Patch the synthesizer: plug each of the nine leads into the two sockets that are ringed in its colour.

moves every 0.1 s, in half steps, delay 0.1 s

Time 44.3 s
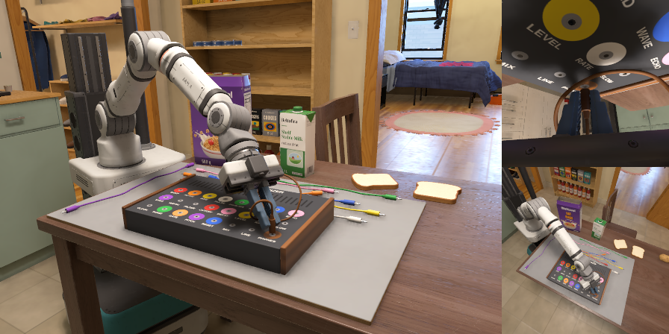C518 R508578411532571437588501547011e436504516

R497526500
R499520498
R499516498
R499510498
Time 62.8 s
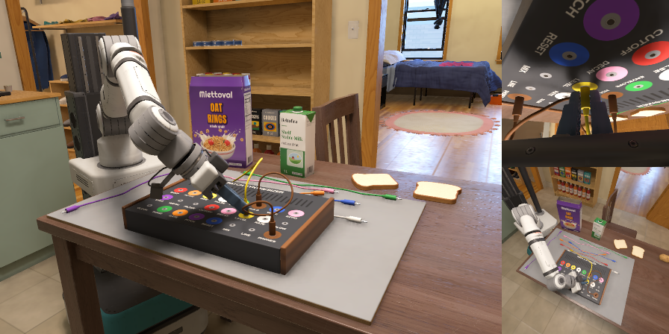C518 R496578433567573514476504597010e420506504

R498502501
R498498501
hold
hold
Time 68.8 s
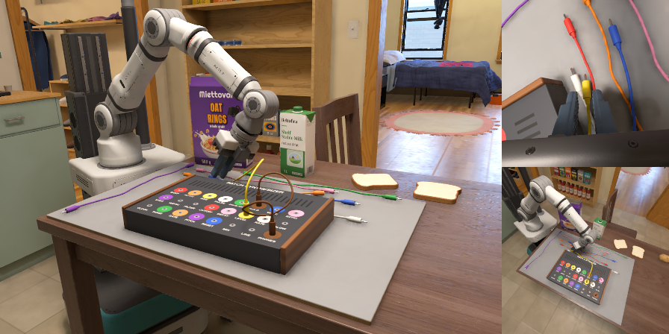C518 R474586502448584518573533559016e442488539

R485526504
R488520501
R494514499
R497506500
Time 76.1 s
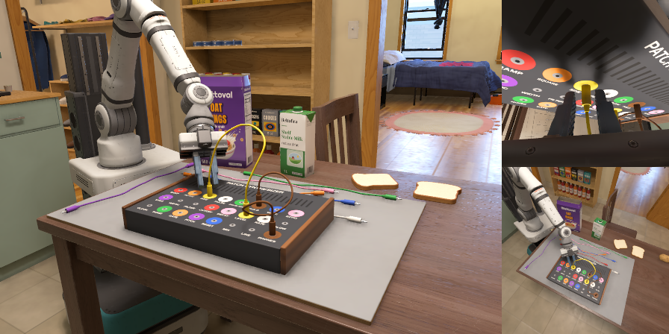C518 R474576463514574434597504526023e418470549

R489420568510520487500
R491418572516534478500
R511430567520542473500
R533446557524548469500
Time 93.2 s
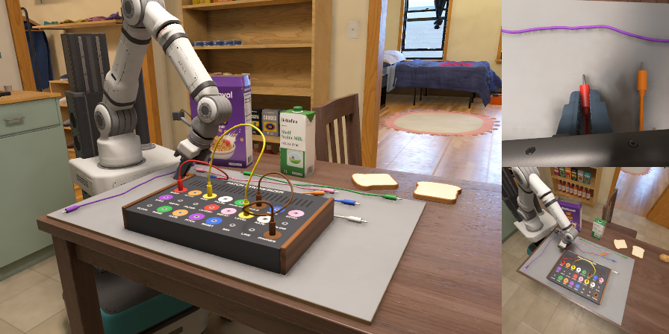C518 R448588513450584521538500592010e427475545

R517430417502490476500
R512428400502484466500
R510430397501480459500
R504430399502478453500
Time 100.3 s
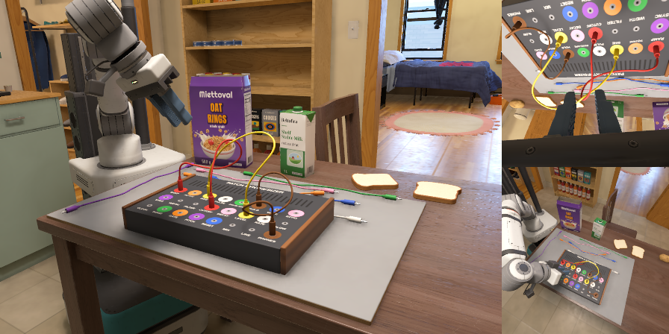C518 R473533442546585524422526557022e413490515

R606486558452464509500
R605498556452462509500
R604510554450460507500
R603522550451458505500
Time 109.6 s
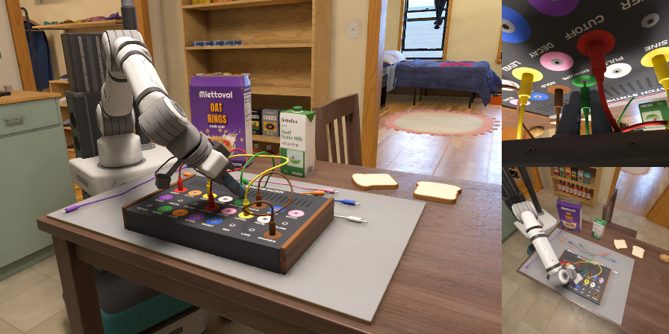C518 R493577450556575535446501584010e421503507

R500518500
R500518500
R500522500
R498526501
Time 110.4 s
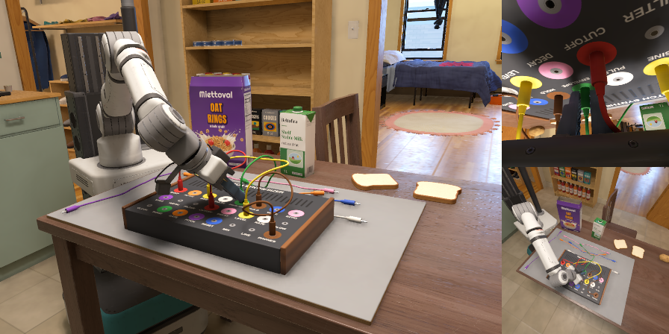C518 R493579450557574535446502584010e421504506

R500508500
R498504501
R498498501
R498496501
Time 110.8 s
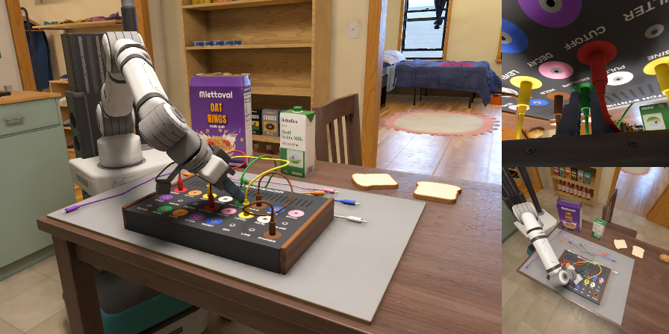C518 R493579450556575535446501584010e421504507

hold
hold
R497498500500500500512
hold
R498500501
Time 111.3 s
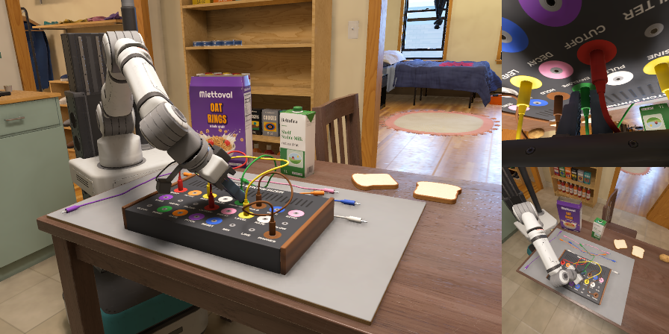C518 R493579449556575535446501584016e421504507

R500500500
R495488496
R483472490
R463446478
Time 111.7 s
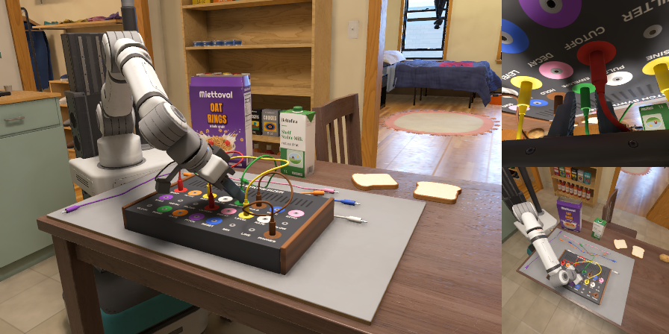C518 R492577449556575535446501584022e420503507

R445426467
R434414459500502503500
R431408459502506506500
R431406459504512515500
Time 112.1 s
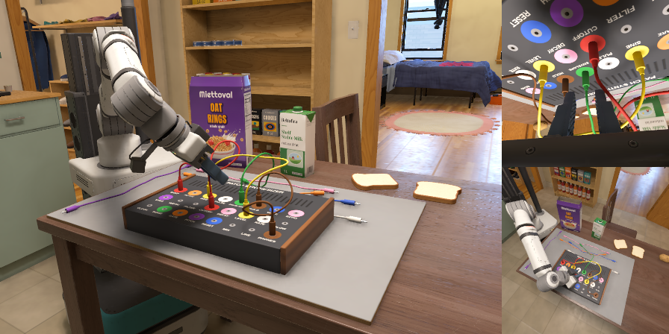C518 R480561441555576534448500585022e413500506

R433410461505518524500
R445418474508520527500
R461428492508520527500
R489440526507522530500
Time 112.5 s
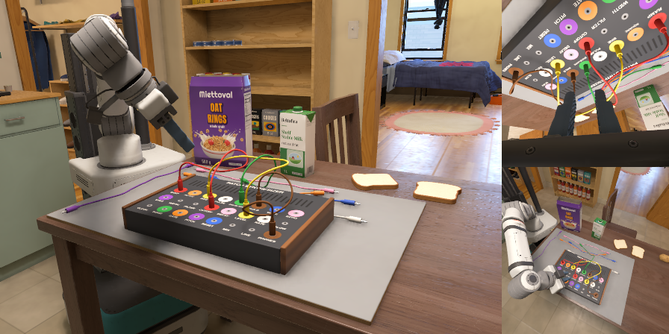C518 R467542435546583531461488591022e410501504

R516450558508524534500
R535464583510530540500
R544480592511534544500
R546490598512536549500
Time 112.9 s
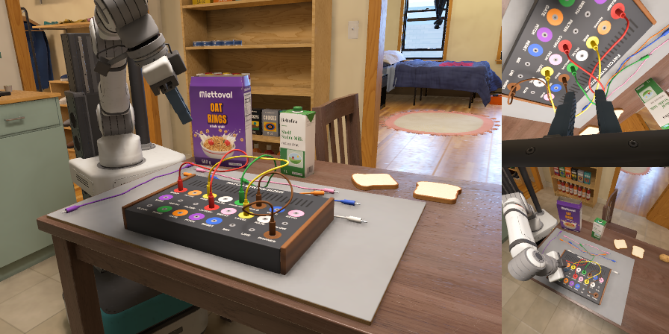C518 R471533448528592528486475596022e416490516

R542502599513538550500
R537516595512540549500
R534526595512538549500
R532540589513538550500
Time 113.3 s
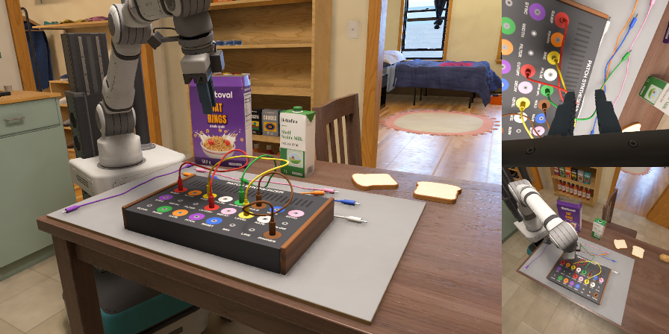C518 R478534466505595531519469593022e423486524

R531556582513540550500
R532568576513538548500
R533574573513538548500
R534586565512536546500
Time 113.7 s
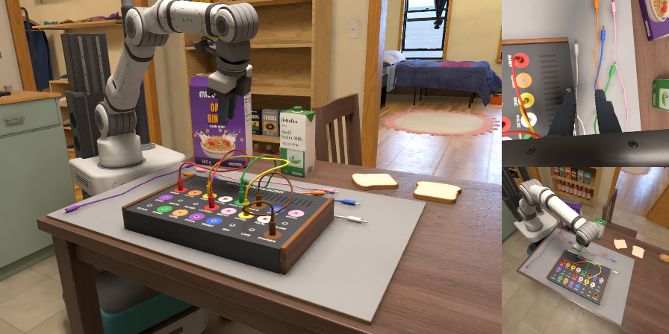C518 R486547486478588543559477577022e437492528

R534592562510534543500
R534594562509530536500
R532596559508524531500
R528594554507518522500
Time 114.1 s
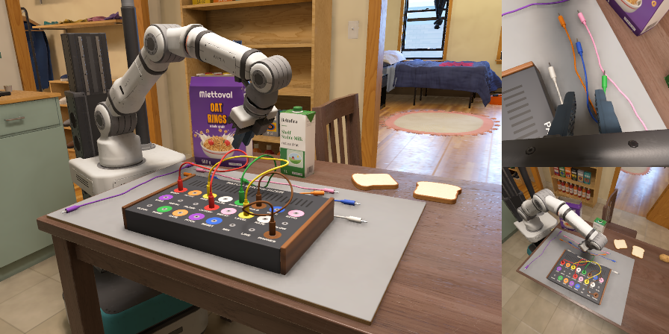C518 R494567500465576555580494560022e448504527

R525584546504512515500
R514556529
R507534512
R502514503
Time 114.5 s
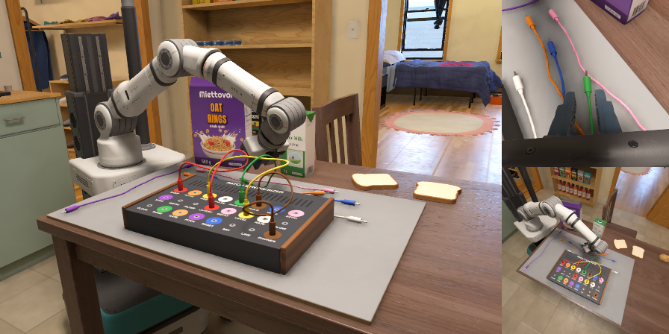C518 R498583508462571560584500554022e453510527

R500504500500502500500
hold
hold
R494506509503498500494
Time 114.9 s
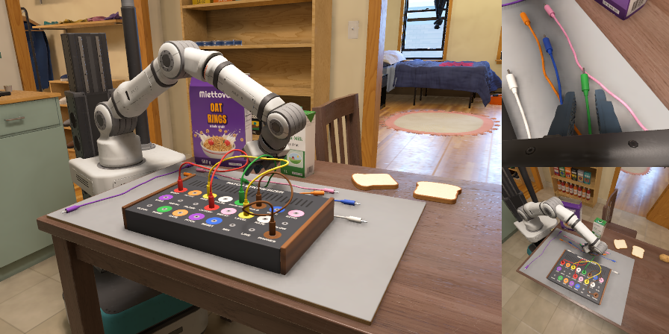C518 R498584508462571560585500553022e453510527

R489514518
R485522524505496504500
R484524525505496504500
R484526522504498502500
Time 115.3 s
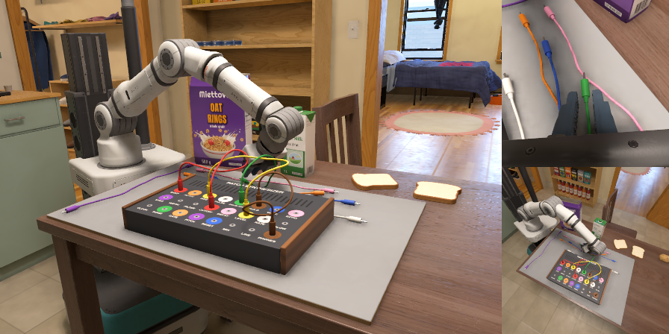C518 R496587512460568561584500555016e453509528

R486522518
R491518512
R496512508
R498506504
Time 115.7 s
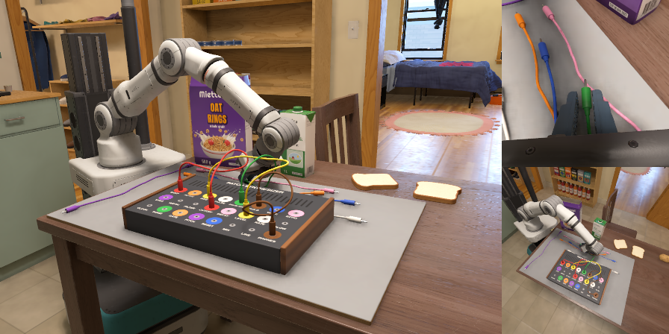C518 R493592515459567562583500555016e453509529

hold
hold
R500500500501500502484
hold
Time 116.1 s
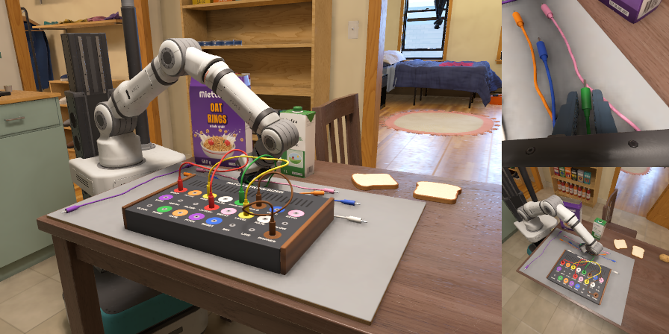C518 R493593515459567562583500555016e453509529

hold
hold
hold
hold
R500488497
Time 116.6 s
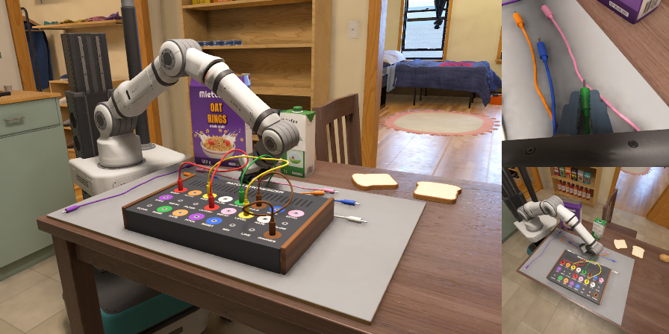C518 R493593515459567562583500555011e453509528

R502472493
R503454488498500497500
R494442482495498494500
R460428473490494487500
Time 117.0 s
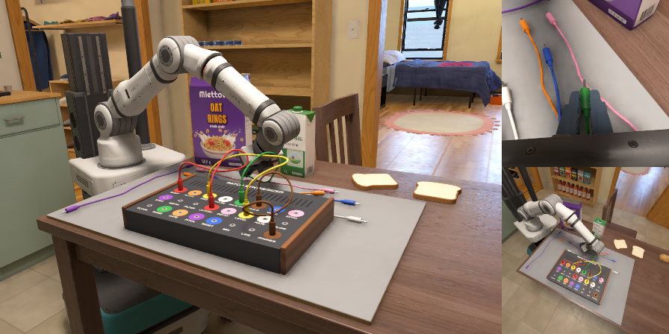C518 R494586514460568561583500555011e452507529

R426418465484490479500
R407414463477488470500
R402416464472484466500
R403420461468482461500
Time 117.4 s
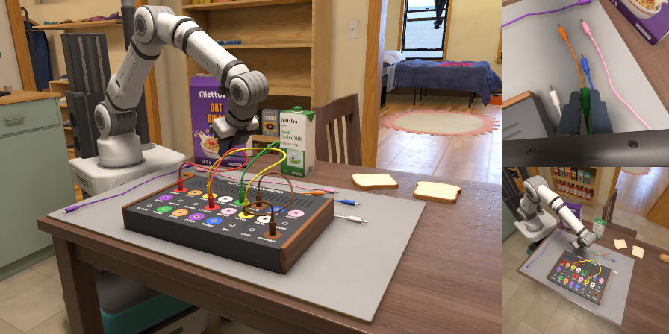C518 R478569506470582549578492562011e437487534

R403426455466482458500
R406430448463482455500
R411436445463480455500
R415444437463480455500
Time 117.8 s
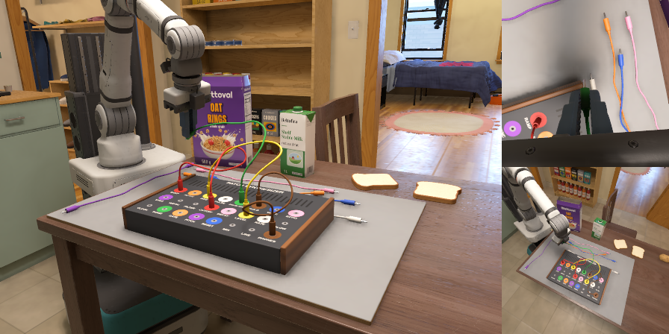C518 R455551495499598520563485576011e405464554

R420454427463482455500
R430466417465482457500
R440480410466482458500
R452498403468484461500
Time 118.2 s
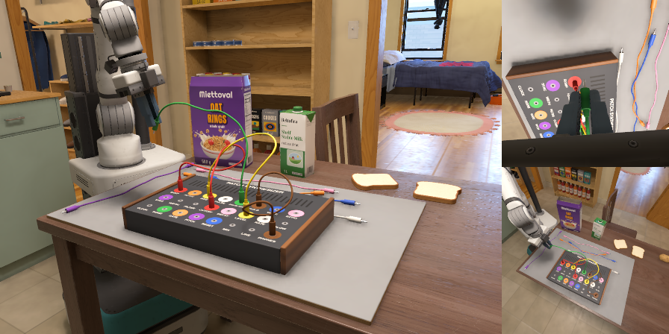C518 R441544480527596499549487586011e393460562

R461512399469486463500
R475526394472486466500
R489538396474488469500
R514552422480490477500
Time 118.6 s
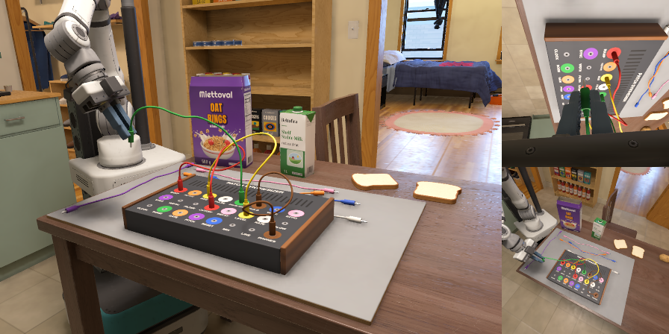C518 R434549455555582483535495594011e389464549

R537562452485492484500
R562576469490496490500
R574588472495498494500
R566578478
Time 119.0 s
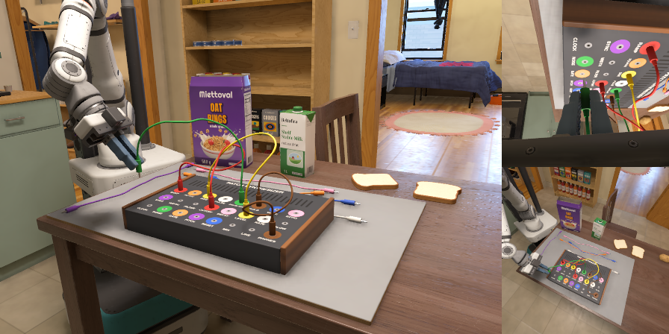C518 R444564446563575479531500595011e393470535

R548556484
R530530493
R516516498
R507506500
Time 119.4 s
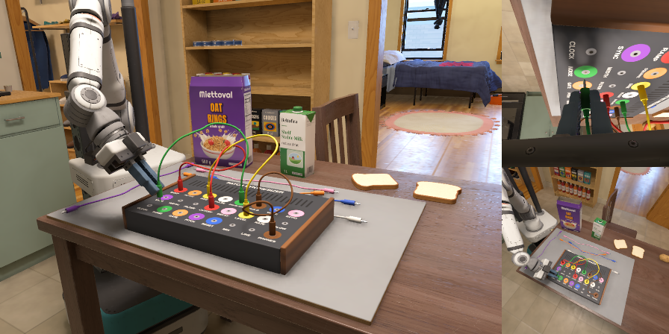C518 R451572444563575479531500595011e396474529

R503502500
hold
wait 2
R503500500
R506500501
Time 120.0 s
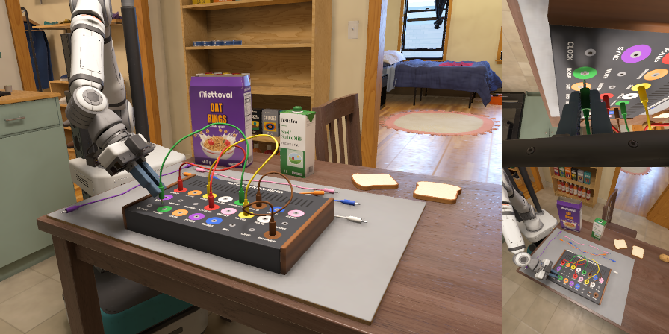C518 R452573444563574479531500595011e397475528

R506504501
R503508500
R500512500
R498512501
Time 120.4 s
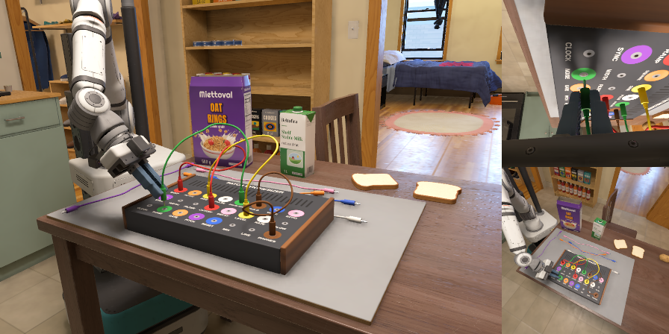C518 R453575444563574479531500595011e398475527

R498512501
R498512501
R500512500
R500512500
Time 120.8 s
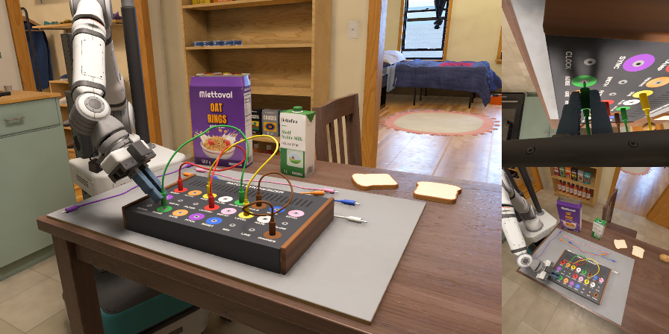C518 R453577444564574479531500595011e398476526

R500514500
R498518501
R498518501
R498522501
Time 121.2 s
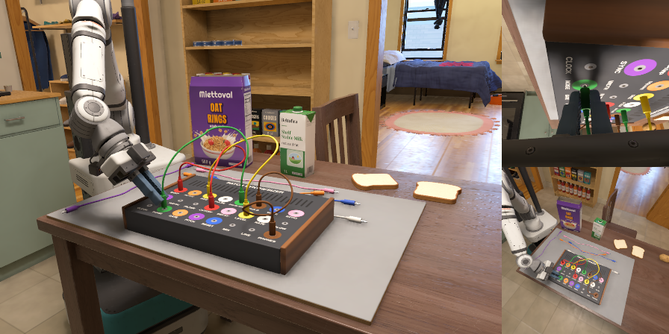C518 R453578444564573479531500595011e398476526

R500524500
R500528500
R498524501
R498518501
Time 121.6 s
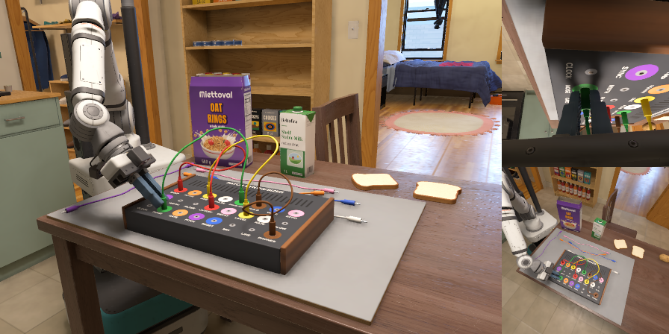C518 R453579444565573478531500595010e398477525

R498514501
R498508501
R498504501
R498498501
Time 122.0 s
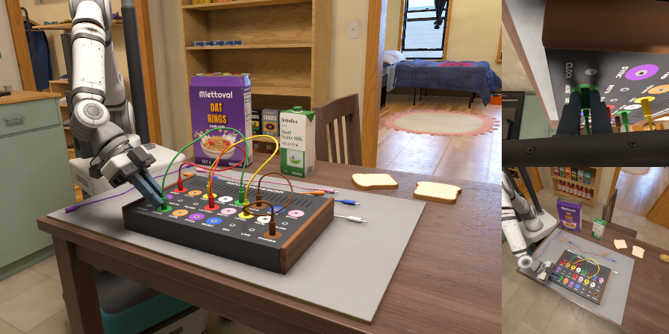C518 R453579444565573479531500595010e398477525

R498496501
hold
hold
R498496501500500500512
R498498501
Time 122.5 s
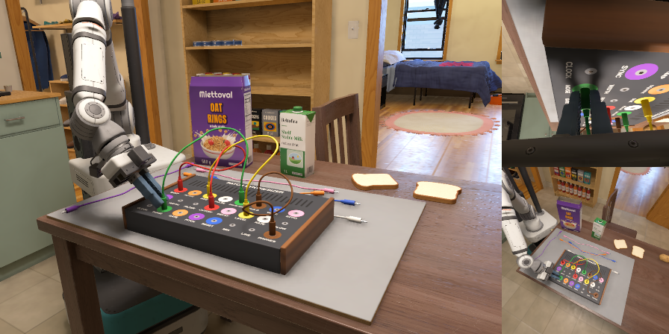C518 R453579444564574479531500595010e398477525

R498500501
hold
R492492503
R482476506
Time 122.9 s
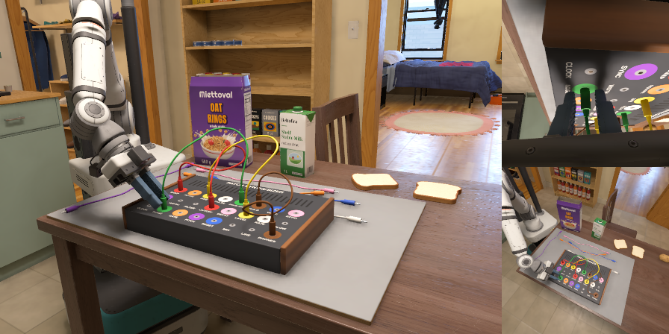C518 R452579444564574479531500595022e398476526

R462450513
R444430519500500503500
R431414525503504510500
R429412529506504518500
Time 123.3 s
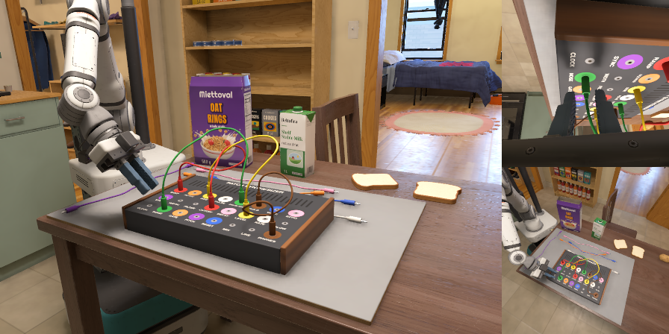C518 R443567447562575479532501595022e392469536

R440422530506504521500
R457438540507506522500
R483456563510508530500
R505468589512508536500
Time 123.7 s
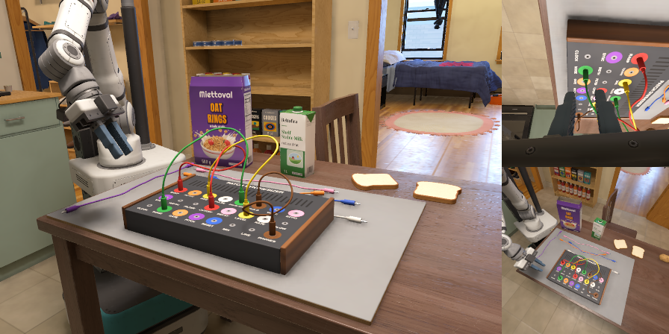C518 R431552455548585480536502593022e390462552

R526476601515510539500
R538482599516510541500
R551486591515510544500
R563492587515512546500
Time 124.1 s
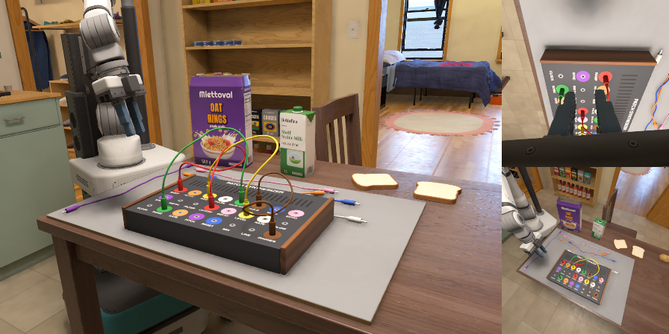C518 R435547473523596485542504591022e391460563

R574506582515512549500
R581524574517512550500
R585544563517512550500
R588562554517512550500
